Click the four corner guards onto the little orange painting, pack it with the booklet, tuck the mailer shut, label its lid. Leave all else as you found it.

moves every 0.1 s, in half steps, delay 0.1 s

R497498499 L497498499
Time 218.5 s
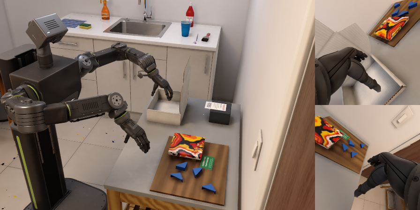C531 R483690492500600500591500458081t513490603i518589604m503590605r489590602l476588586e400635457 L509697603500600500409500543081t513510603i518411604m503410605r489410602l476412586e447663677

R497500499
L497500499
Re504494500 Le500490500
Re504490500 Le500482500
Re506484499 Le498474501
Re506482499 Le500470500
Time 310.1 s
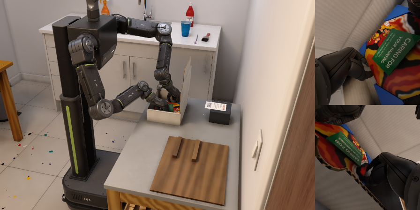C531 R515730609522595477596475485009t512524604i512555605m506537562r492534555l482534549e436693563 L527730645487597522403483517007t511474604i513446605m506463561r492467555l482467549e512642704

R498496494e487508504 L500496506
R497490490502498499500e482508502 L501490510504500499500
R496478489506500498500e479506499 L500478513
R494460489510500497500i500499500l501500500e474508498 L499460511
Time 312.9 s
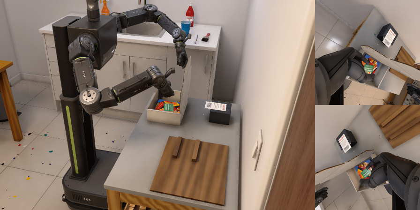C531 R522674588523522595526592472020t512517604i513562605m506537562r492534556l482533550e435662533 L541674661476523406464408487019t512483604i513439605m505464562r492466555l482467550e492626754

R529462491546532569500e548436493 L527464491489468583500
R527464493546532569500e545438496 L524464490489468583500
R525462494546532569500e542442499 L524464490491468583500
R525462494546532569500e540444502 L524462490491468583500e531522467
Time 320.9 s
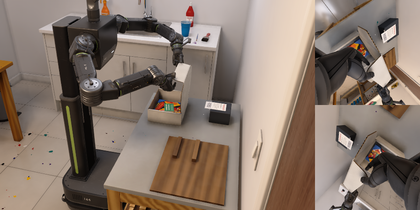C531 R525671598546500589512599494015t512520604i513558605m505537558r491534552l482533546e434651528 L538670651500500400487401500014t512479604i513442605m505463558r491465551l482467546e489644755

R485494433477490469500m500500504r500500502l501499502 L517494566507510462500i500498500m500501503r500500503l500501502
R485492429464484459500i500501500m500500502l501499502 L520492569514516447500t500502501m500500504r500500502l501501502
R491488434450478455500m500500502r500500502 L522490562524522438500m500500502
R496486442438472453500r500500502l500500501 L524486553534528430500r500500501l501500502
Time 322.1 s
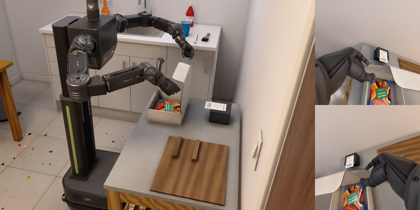C531 R525669574528559576581528449018t512518605i513561605m505536563r492534555l482533550e423644524 L549669672488558419404471493018t512482605i513440605m505464562r492466556l482467550e482639763

R527526491461470458500 L526528496516530444500
R518522496474480471500 L518522496510520461500
R510512497484488482500 L510512497505512477500
hold
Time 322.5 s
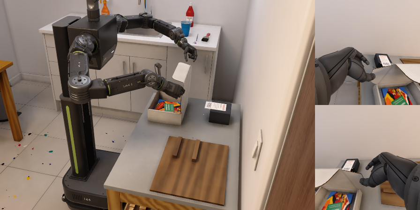C531 R529673573530567569591502458018t512518605i513561605m505536563r492534555l482533550e424646525 L554673671494566426400497506018t512482605i513440605m505464562r492466556l482467550e482641762

R500502500
L498500501499500498500
L498500501
L498500501
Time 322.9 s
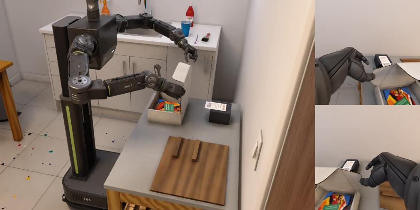C531 R529673573530567568591500459018t512518605i513561605m505536563r492534555l482533550e424646525 L554673671494567426400499507018t512482605i513440605m505464562r492466556l482467550e482641762

hold
hold
R500504506499504498500 L498504494500494500500
R506510511499510498500t500501500i500499500e509506503 L498510488500488500500t500498499i499501500
R511520522501518497500t500506499i500494499m500500499e520518508 L497520478499480498500t501494499i500503500
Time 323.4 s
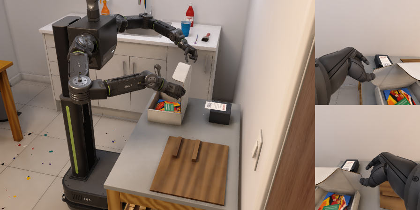C531 R530674573531567567591500458017t512518605i513561605m505536563r492534555l482533550e424647525 L554674671496567426400499504017t512482605i513440605m505464562r492466556l482467550e483641762

R516528530503524497500t500502500i500498500m499500500e525530513 L498528469499476498500t501488497i501510498m500500498r500500498l500500498
R518534536505526496500 L498532463497474497500t500498500i500502500m500499500r500499500l500501500
R518532536505524496500 L498532463495476497500t500503501i500498501m500500501r500500501
R514528529505518496500t500499500 L498528467493482498500r500500501l500500501
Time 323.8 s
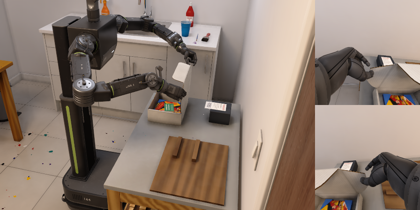C531 R533679578541565564584500446014t512521605i513558605m505536562r492534555l482533550e428652527 L554679665507566425400500491010t513476604i513443605m505463562r492466555l482468550e485647758

R509520522503514497500t500502500i499497500m501500500 L496520476496488499500t500500501i500501501
Rt500505500i500495500 L498510486496492499500t500495500i500506500
R501504508i500494500 Lt500494500
Rt500505500i500494500 Lt500494500i500507500
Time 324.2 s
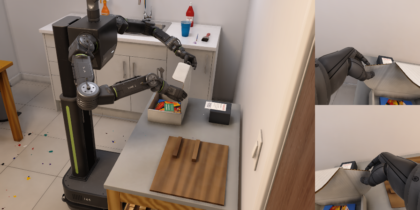C531 R535682581545564562581500442010t512523605i513555606m506536562r492534555l482533550e430656529 L554682662511564424401500486009t513476605i513445606m505464563r492466556l482467550e486650756

Rt500504500i500494500 L498500501500500500500t500495500i501506500
Rt500504500i501494500 Lt500495500i501507500
Rt500504500i501494500 Lt500495500i501507500
Rt500505500i501494500 Lt500495500i501507499
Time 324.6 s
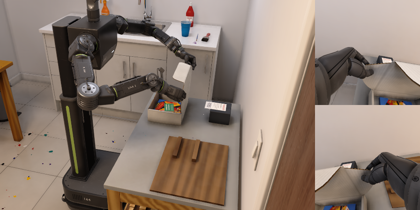C531 R535682581545564562581500441001t513529605i513548606m506536562r492534555l482533550e430656529 L554682662511564424401500486000t513470605i514453606m505464563r492466556l482467550e486651756

Rt500505500i501494499 Lt499495500i500505499
Lt500492497i501509497m500500499
Rt501511496i502488495m500500499r500500499l500500499 Lt502476489i504523488m500500498r500500498l501500498
Rt504526487i505475486m500500498r500500498l500500498 Lt506464477i508535476m500500497
Rt506537475i508465473m500500497l501500498 Lt507461473i509536472m500500497r500500497
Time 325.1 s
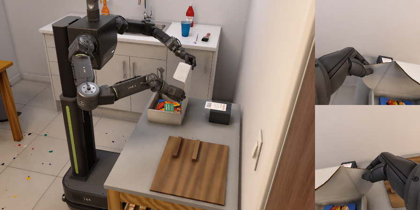C531 R535682581545564562581500441000t512532605i514543605m506536562r492534555l482533550e430656529 L554682662511564424401500486000t512467605i514458605m505464561r492466555l482467549e486651756

Rt506537475i508465473r500500497l501500498 L498498501m500500497l501500498
Rt507536476i509465473m500500497l501501498 L498498501500498500500t507462475m500500497r500500498
R496498499500506500500m500500497r500500498 L496498501500492500500t507463475i509536472r500500498l500500498
R492500501502516499500r500500498l500500498 L492498502499484498500m500500497r500500498l500500498
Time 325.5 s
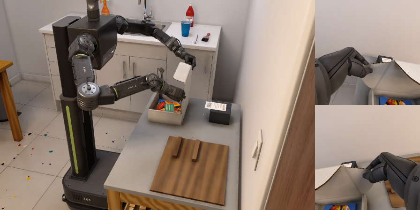C531 R535682581545564562581500441000t512534603i514542605m506536559r492534552l482534547e430657529 L554682662511564424401500485000t512466604i514457605m505464558r492466552l483467547e486651756

R487500504503532497500m500500497r500500498l500500498 L486500502497468499500
R483500507504546494500 L481500500495456497500m500500497r500500498l500500498e501532485
R478500511506552492500m500500497r500500498l500500498 L477500499491448497500e505540475
R478500516508552491500 L473500496489448493500e506544473
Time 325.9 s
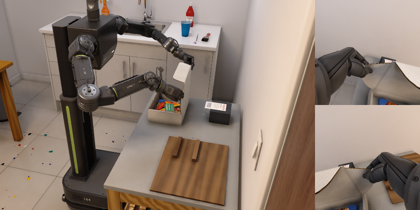C531 R533682582556562555570500429000t511534603i514542605m506536555r492534550l482534545e430662532 L553682662524563426405500469000t511466604i514458605m505464555r492467550l482467545e486655754

R475500521507544489500 L469500495487456494500t509463475m500499499r500499498l500499499
R474500523507532489500m500501499r500501499l500501499 L466500492487468492500
R473498528507516489500 L465498488489484493500
R474498530505502490500 L463498483492498494500
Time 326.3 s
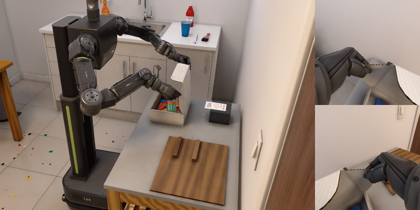C531 R530682584570557543552500415000t510536603i514543605m506537553r492534548l482534543e431669535 L549682662542557430414500448000t510464603i514456605m505463553r492466548l482466544e486661752

R477500533504492492500t510532479i509463472r500501499 L463498478492508496500t510466477i509538471m500499499r500499499l500499499
R480500536503486495500t508524487i507468481 L465500478495514497500t508475485i507532480
R484500535503484497500t503507498i502486495 L469500476495516497500t503493497i502514495m500501500l501500500
R484500535503484497500t501496501i501497499r500499501 L471500476497516499500t501505501i500503499m500501501r500501501l500501501
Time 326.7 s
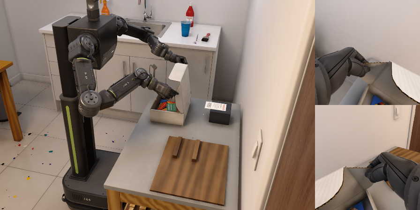C531 R527682587571554545554499416000t509541601i513548607m506537553r492535548l482535543e429669535 L544682661542554427413500450000t509459601i513452606m505462553r492465547l482465543e484661753

R485500532501486497500t501495501i501497499 L472500478497514499500t501505501i501502499
R486500528500486500500t500496500i500498499e499494496 L473500481500514500500t500503500i500502499
R487500525498486501500t500497500i500498499e503492495 L476500485500514500500t500502500i500501499
R487500525499486503500t500497500i500498498 L478498484503514501500t500503500
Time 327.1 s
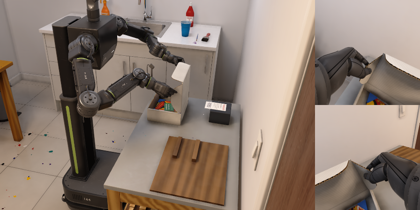C531 R525682591569553550559500419000t509535602i513550607m506537553r492534548l482535543e428669535 L541682658538553424411500455000t510465603i513449607m505463554r492466548l482466544e484662753

R489500525499486503500t501491501i500504498m500499503r500500502l500500502 L480498483503514501500t501511501i500496498m500500502r500500503l500500501
R490498526499484503500t502485502i500510498m500498504l500499503 L479498481503516501500t502519501i500490497m500502504r500501503
R492498526497480503500t502484502i500514497m500499506r500501504l501498503 L481498479503520501500t502518501i500486497m500501506r500501503l501501504
R492498528497476503500t502495501i501503498m500500503r500500503l500499504 L481498479504524501500t502503501i501497498m500500504r500500504l501500503
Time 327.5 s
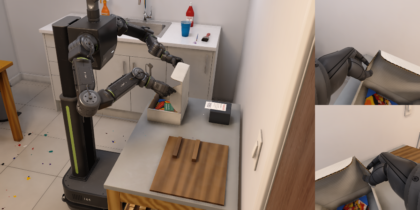C531 R523682595564554555565500424011t511524604i512560605m506536556r492534550l482534545e428668534 L538682655531554422407500463014t511479604i512439605m506464556r492467551l481466545e484661754

R493498530497472503500t501495501i501503499m499501505 L481498479504528501500t501502501i501498499m500499505l500500502
R495498531499472503500t501493500i502503500r500500502 L482498476503528501500t501504501i502497500r500499503l500500501e508480504
R500498532500470500500l500500501 L485498473500528500500t500506500l500500501
R504498530501472497500r500500502l501500501 L489498472497526499500i502500501l500501503
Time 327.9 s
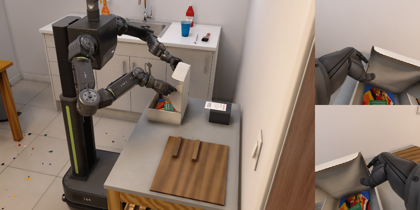C531 R522682599555556562575500434026t512515605i512571603m505537561r492534553l482533549e429666533 L535682652520556420403500476026t513485605i512429603m506463562r492466554l482467548e484658754

R504500526503476497500i502497501 L493500477496522499500i502504501
R502500520503484497500i502494501 L494500483496518499500i502506502
R500500513504490499500i502492502r500500501l500500501 L497500490i501506501
Ri501492501 Li501505501
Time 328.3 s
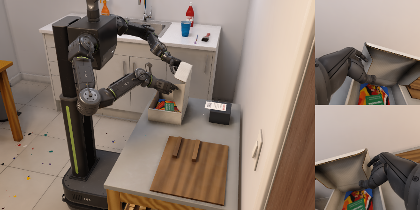C531 R522682603548555569582499443029t512512604i513571604m505537562r492534555l482533549e429665533 L533682648511555417401500487028t512487604i513430605m506463562r492466555l482468550e485658754

hold
Ri500495500 Li500503500
L497498499i500502500
Ri500497501
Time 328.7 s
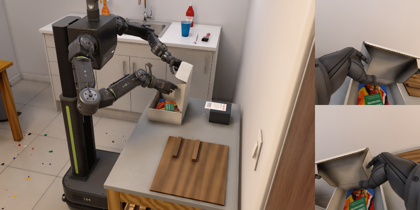C531 R522682604547554570583500444026t512512604i513565605m505537562r492534556l482533550e429665533 L533682648510554417401500489026t512488604i513435605m506463562r492466555l482468550e485658754

R497498499498498501500 L497498503502502499500
R493498492496496501500 L497498509504504501500
R488498481493490504500i500499500 L499498523509508501500i500500501
R483498466487484506500i501500500 L500498538515516501500i500499500
R483498453482478510500i500501500 L507498553519522500500
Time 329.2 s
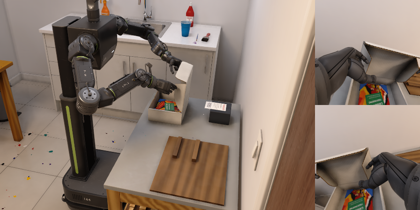C531 R521682602544556570585500447026t512512604i513564606m505537562r492534556l482533550e427661531 L533682650507557418400500491025t512488604i513436606m506463562r492466555l482468550e484655756

R485496440480474511500 L513498561521526500500i499498500
R491496434482472510500t500499500i500502499 L523496564519528500500t500501500i499496500
R497496432487472506500i500502499 L527496563515528499500
R499496439490476503500 L526494555510524499500i500498500
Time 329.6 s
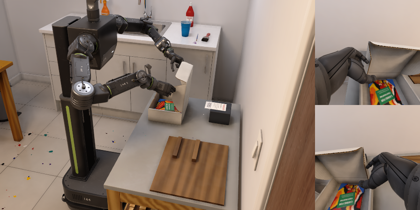C531 R519682593531566569591500459027t512512604i513566605m505537562r492534556l482533550e423651526 L535682659496566425400500506027t512488604i512433605m506463562r492466555l482468550e481645762

R500496454494482502500e487456487 L522494541506518498500
R498496469497488499500e494472494 L513496527504512499500i500501500
R499496484 L507498515
R499498492500496500500 L502498508
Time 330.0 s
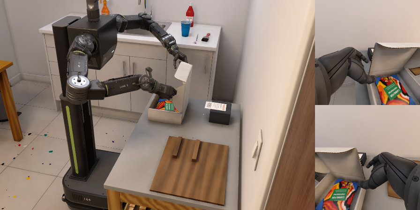C531 R519682585523568570595499469028t512511604i513567605m505537562r492534556l482533550e421645524 L538682666489568428401500516028t512488604i512432605m506463562r492466555l482468550e480641764

R499498496 L501498504500502500500
hold
L498500501
hold
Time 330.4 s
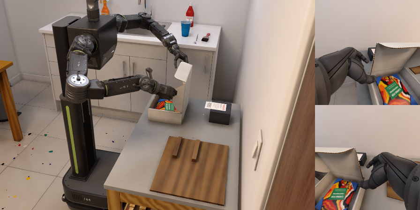C531 R519682585522568570595500470028t512511604i513567605m505537562r492534556l482533550e421645524 L539682666488568428401500517028t512488604i512433605m506463562r492466555l482468550e480641764

hold
hold
R506498498496494501500t500497500i499503500 L506498500504506501500t500503500i500497500
R516496497492486502500t500492500i499509500 L517496501508514499500t500508500i500492500
R533494491485474507500 L535492499516528499500
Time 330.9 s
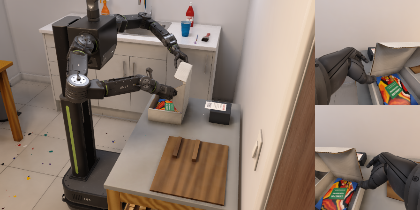C531 R520682584520569569596500472032t512509604i512570605m505537562r492534556l482533550e422645524 L540682666486570430402500520032t512491604i512430605m506463562r492466555l482468550e481640763

R549490488478462509500i500505500 L552490500522540497500
R560486489474450511500 L564488496527552498500e564488446
R565486492474444511500t500505500i500496500 L567486493527558498500t500496500i500502500
R561488499477444507500t500506500i500494500 L560484483522558497500t500494500i500508500
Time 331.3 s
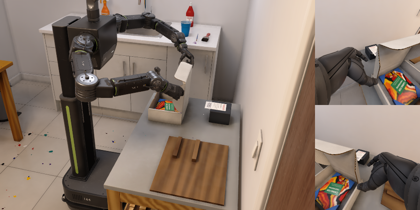C531 R528681582500578562600504495039t512504604i512575605m505537562r492534556l482533550e435644527 L549681667471578445410496543039t512496604i512425605m506463562r492466555l482468550e490639756

R556490511485448505500i500494500 L548486472515552495500i500510500
R548492526490460501500t500504500i500494500 L533492458510540497500t500496500i500504500
R540494538494472500500t500503500i500495500 L517496450503528497500t500497500i500503500
R525498544497484499500t500504500 L500498449t500497500
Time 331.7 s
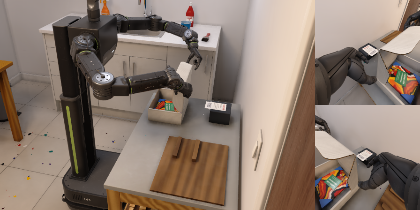C531 R536680584484582555598507520029t512510604i512567605m505537562r492534556l482533550e449646534 L556680661460582459423493563029t512490604i512433605m506463562r492466555l482468550e499640744

R510498545t501504500i501495500 L488498456t501497500i501505500
R495498544499498496500t502515498i502485498m500500498r500500498l500500498 L475496462499502498500t501487498i502515497m500500498r500500499l501499498
R486496542501500496500t500502500i500497500m501500500r499500500l500499500 L469496468499500496500t500498500i500503500m499500500r499500500l501500500
R482498542500500494500t500498500i499504500m500500501 L465498471496500493500t500501500i500496500
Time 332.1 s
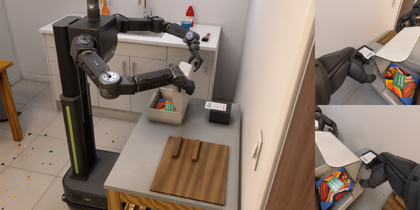C531 R537680591483583554597505523014t513520604i514557604m505537561r492534554l482533549e452646536 L553680655459582460425494566015t513481604i514443604m505463561r492466555l482467549e501640741

R481498538501500491500t500493501i499509501r500500501l500500501 L467498475496500493500i499491501m500500501r500500501l500500501
R483500533501500491500t501495501m500500501 L470500480494500494500t501503500e496496508
R487498523502500493500t502497500 L477500487496500495500e497496505
R490500516t503498500 L484500490497500497500
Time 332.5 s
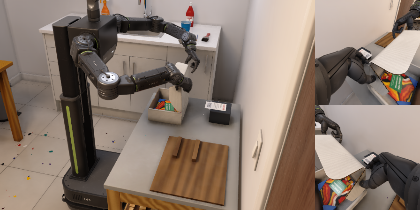C531 R535680596486583554597501523027t510511605i513565605m505537562r492534555l482533550e450647535 L549680651462583458425499566027t511488604i513435605m505463562r492466555l482467550e500640743

Rt504500500
Lt503498501
Rt505503500 Lt504498501
L498498501t504497501
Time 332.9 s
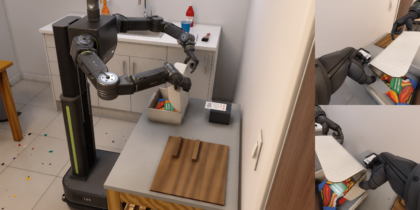C531 R535680597487583554597500523029t510509604i513565605m505537562r492534555l482533550e450647535 L548680651463583458425500566028t511489605i513435605m505463562r492466555l482467550e500640743

Rt506505500 Lt504497500
Lt504497500
Rt506505501 Lt504497500
Rt506505501 Lt504497500
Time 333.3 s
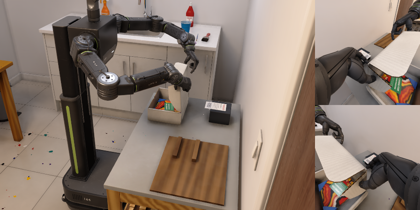C531 R535680597487583554597500523027t512511604i513565605m505537562r492534555l482533550e450647535 L548680651463583458425500566026t512488605i513435605m505463562r492466555l482467550e500640743

hold
R496498501501502497500t505504500 L496500499t504497500
R490500503503502495500 L490502501497500497500
R483504506504500492500 L482504504494500494500
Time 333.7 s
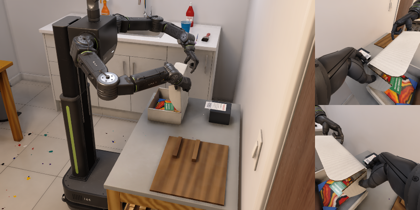C531 R535680597488583555597499523025t513513605i513565605m505537562r492534555l482533550e450647535 L548680651463583458425500566026t512487605i513435605m505463562r492466555l482467550e500640743

R470510510506500486500e470506485 L469510508486500490500t504497499
R458516512508500480500 L456516512483502487500
R446520515511500475500 L448520515478502484500
R442524517514498472500t503502499 L444522516477502482500t503498500
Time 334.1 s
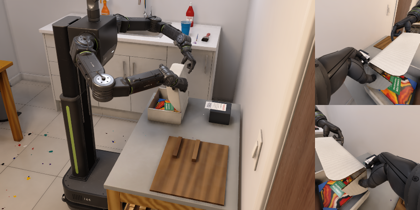C531 R529682599495582558597489523025t514514605i513565605m505537562r492534555l482533550e443648532 L543682652468581451426511566024t514486604i513435605m505463562r492466555l482467550e495642749

R440526517514498472500t502502499 L444524516475504481500
R440528515514498472500t502500499i500501500 L442528515474504483500t502500501i500499500
R442532515517496474500t501500500 L442534515474506483500t501501501
R442538515517494475500t500498500i500501500 L444540516472506486500t500502500i500499500
